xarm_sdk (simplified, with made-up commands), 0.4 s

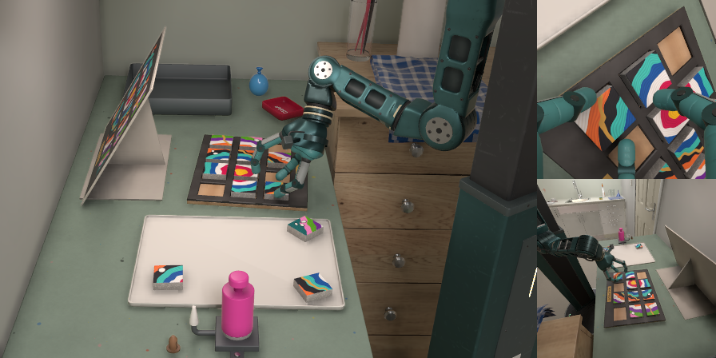R 331 223 47, 33 43 -84, 94 -19 27, 62, tips 0 -41 152, 32 19 152, -34 19 152. Base. Camera -825 1038 850, 71 -50 -50, -55 -83 5
arm.set_servo_cartesian([330.5, 223.3, 47.3, 162.0, -27.9, 87.4])
arm.set_gripper_position(354)
arm.move_thumb(0.0, -41.1, 152.1)
arm.move_index(32.5, 18.8, 151.9)
arm.move_middle(-33.5, 19.3, 151.9)
base.move(0.0, 0.0, 0.0)

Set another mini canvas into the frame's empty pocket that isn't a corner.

arm.set_servo_cartesian([330.2, 223.2, 65.1, 161.9, -28.0, 87.5])
arm.set_gripper_position(500)
arm.move_thumb(0.0, -51.8, 152.5)
arm.move_index(43.8, 25.4, 152.4)
arm.move_middle(-45.0, 26.1, 152.6)
base.move(0.1, 0.0, 0.0)
